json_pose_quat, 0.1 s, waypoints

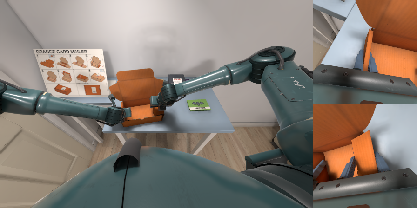R 491 -96 51, 47 15 -87, -1 -98 -17, 52. L 507 102 20, 65 0 -76, -1 -100 -1, 9. Base. Head -11 49. Camera 103 -16 516, 65 -13 -75, -20 -98 0
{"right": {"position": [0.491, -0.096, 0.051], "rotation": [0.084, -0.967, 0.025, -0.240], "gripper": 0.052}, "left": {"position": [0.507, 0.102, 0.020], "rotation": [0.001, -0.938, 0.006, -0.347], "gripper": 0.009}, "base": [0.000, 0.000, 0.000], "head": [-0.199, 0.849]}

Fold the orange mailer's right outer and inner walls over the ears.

{"right": {"position": [0.501, -0.100, 0.036], "rotation": [0.020, -0.951, 0.022, -0.308], "gripper": 0.041}, "left": {"position": [0.506, 0.100, 0.012], "rotation": [-0.005, -0.936, 0.016, -0.352], "gripper": 0.000}, "base": [0.000, -0.001, 0.001], "head": [-0.202, 0.847]}
